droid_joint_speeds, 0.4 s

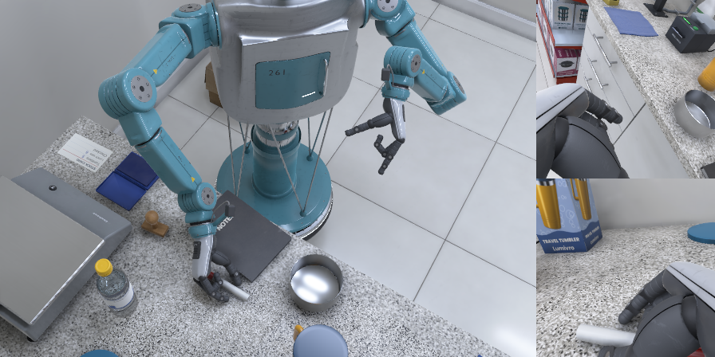R joints -59 144 25 98 2 -38 -161, 656 -269 12, 55 54 -64, 70 -71 0, 18, tips 16 24 124, 15 69 125, 6 43 74. L joints 48 33 -26 144 44 -103 122, 446 102 158, 24 -80 -54, -79 -49 38, 72, tips 15 12 123, 15 -106 124, 6 -44 75. Torso joints 271. Camera 1156 -309 1259, -52 13 -84, 22 98 1

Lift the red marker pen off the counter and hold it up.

[0.03, 0.00, -0.01, 0.03, 0.02, -0.01, -0.01, 0.81, 0.000, 0.000, 0.000, -0.001, -0.003, 0.002, 0.000, 0.000, 0.000, 0.00, 0.00, 0.00, 0.00, 0.00, 0.00, 0.00, 0.26, 0.000, 0.000, 0.000, 0.000, 0.000, 0.000, 0.000, 0.000, 0.000, 0.000]
